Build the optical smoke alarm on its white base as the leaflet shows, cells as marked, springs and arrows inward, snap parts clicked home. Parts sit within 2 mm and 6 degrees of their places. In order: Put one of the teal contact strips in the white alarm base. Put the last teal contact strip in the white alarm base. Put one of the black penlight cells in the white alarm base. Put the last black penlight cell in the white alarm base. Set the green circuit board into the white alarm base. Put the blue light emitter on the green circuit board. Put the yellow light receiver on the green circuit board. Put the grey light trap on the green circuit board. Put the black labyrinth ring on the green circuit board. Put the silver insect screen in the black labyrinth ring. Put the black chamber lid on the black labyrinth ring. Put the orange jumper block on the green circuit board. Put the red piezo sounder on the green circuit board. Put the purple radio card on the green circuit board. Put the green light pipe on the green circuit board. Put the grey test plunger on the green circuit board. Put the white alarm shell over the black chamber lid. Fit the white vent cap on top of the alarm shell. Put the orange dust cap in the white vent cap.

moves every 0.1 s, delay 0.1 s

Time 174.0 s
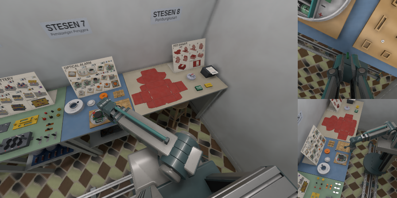C554 R426696341500600500564500577014e446636327

R500510500
hold
hold
hold
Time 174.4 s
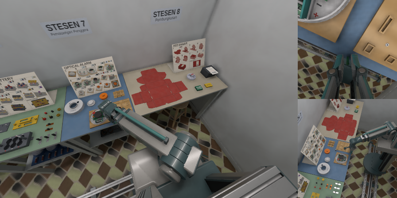C554 R426700341500600500564500577014e446639327

R500500500500500500486
hold
hold
hold
hold
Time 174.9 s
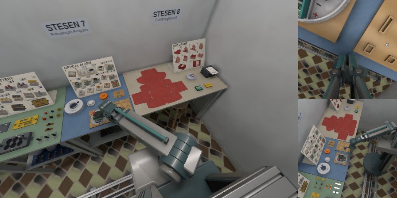C554 R426700341500600500564500577005e446639327

hold
hold
hold
R500486500
R498471501500501500500
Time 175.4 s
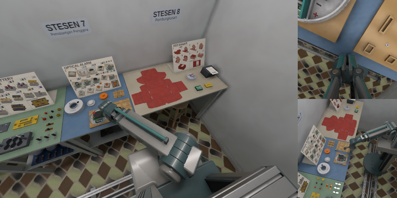C554 R426699341500600500564500577005e446638327

R488459507500505500500
R475457515500509500500
R457468526500516500500
R444481533500520500500
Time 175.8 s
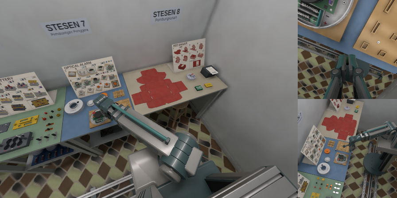C554 R419686345500600500570500571005e440628331

R436491538500524500500
R434495539500524500500
R436499538500524500500
R441504535500522500500
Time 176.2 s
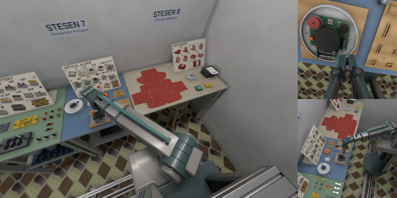C554 R397683358500600500587500549005e418626344

R456512526500516500500
R474519516500510501500
R489520506
R497516502
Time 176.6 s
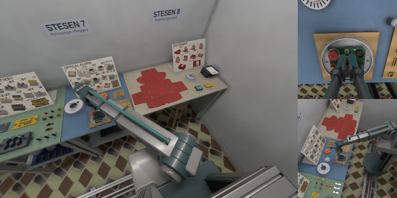C554 R386689365500600500594500535005e406630351

R500509500
hold
hold
R500500500
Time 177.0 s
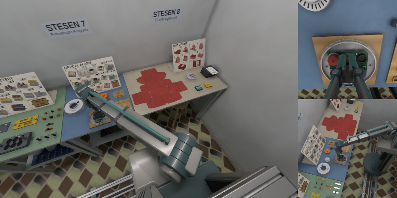C554 R386691365500600500594500535005e407632351

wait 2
R500503500502500499500
R500505500503500499500
R500506500
R500506500
R500505500499500500500
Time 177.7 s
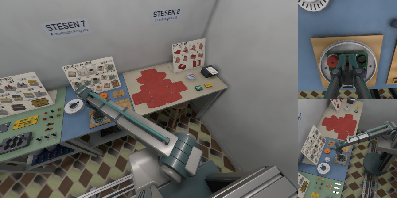C554 R386692365501600502594499535005e406634350

R500505500498500501500
hold
hold
R500500500499500500500
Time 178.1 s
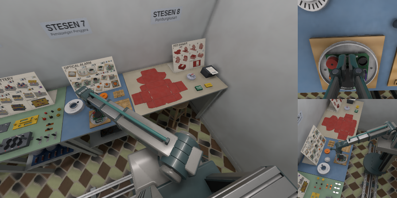C554 R386694365500600501594500535005e406635351

hold
hold
hold
R500500500500500500510
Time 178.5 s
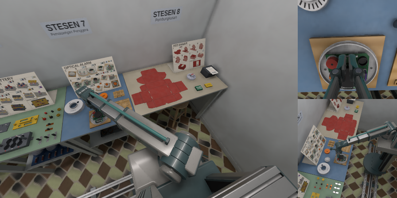C554 R386694365500600500594500535005e406635351

R500500500500500500506
hold
hold
R501494501
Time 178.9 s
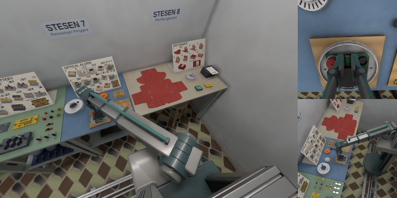C554 R386694365500600500594500535012e406635351

R503482503
R512477514
R525480531
R537491546500500500514
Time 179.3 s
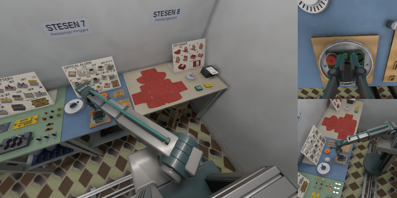C554 R388688368500600500594500535012e407631352

R544499554
R541506549
R531512538
R519513524
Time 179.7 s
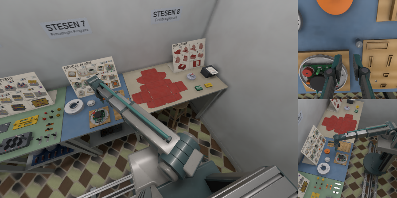C554 R401688384499600500594501535026e419629366

R509509512
R504505505
hold
hold
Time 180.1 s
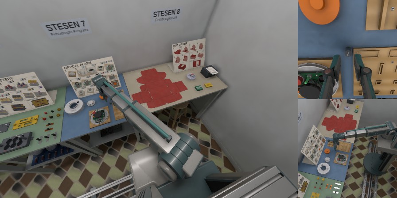C554 R405691389500600500594500535026e423632371

R500500500
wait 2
R501509500
R501517501
R501522501
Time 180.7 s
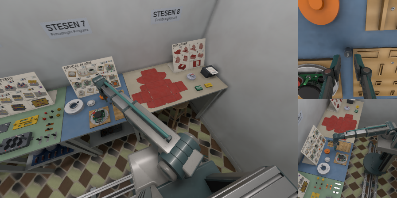C554 R405694389500600500594500535026e423635372

R500520501
R500515500
R500510500
R500505500
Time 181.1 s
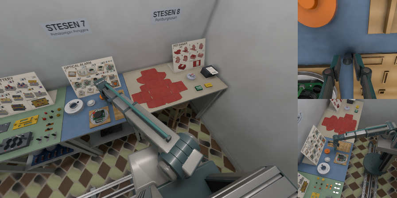C554 R405699389500600500594500535026e423639372

hold
hold
R500500500500500500482
hold
hold
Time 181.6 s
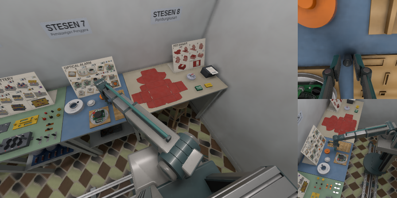C554 R405700389500600500594500535026e423640372

hold
hold
hold
hold
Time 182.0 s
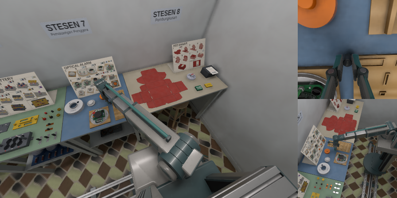C554 R405700389500600500594500535017e423640372

hold
R500489500
R500476499500501500500
R497462493500504500500
R493456485500509500500
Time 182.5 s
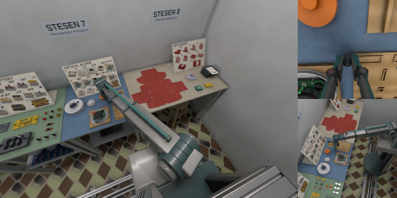C554 R405693389500600500594500534017e423634371

R485465468500520500500
R479479454500530500500
R476493446500535500500
R477502448500533500500
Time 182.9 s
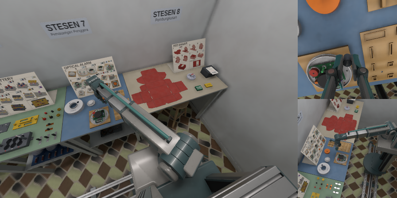C554 R400684378500600501599500510017e420627364

R483510463499524500500
R490515479499514500500
R496516492
R499513498
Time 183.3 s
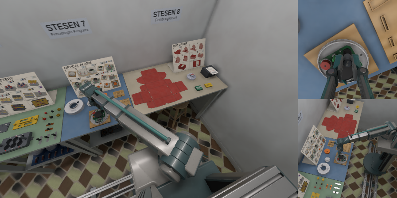C554 R395688366500600500599500484017e415629351

R500508500
hold
R500502500
hold
